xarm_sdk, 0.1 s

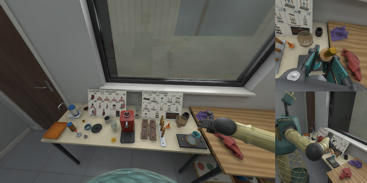R 647 -317 247, 61 -3 -79, -4 -100 0, 21. Base. Camera 134 25 841, 76 23 -60, 29 -96 0
arm.set_servo_cartesian([647.3, -317.5, 247.0, 179.9, -37.7, -2.4])
arm.set_gripper_position(157)
base.move(0.0, 0.0, 0.0)

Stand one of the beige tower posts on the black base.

arm.set_servo_cartesian([663.5, -358.8, 227.7, 179.9, -37.6, -0.1])
arm.set_gripper_position(82)
